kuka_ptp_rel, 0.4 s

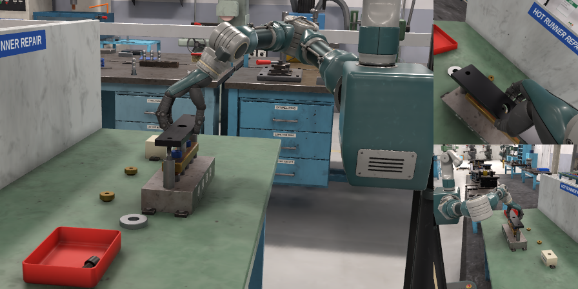R joints 122 61 -107 130 79 -66 64, 460 -116 152, -3 9 -100, 98 20 -1, 50, tips 16 16 125, 21 82 125, 3 79 126, -13 76 122, -28 75 109. Torso joints 574. Base. Camera 173 1201 450, 15 -96 -24, -99 -16 2

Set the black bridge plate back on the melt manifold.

PTP_REL {A1 -1.41, A2 -0.09, A3 -0.59, A4 0.63, A5 -2.14, A6 0.78, A7 1.18}
GRIP(35.3)
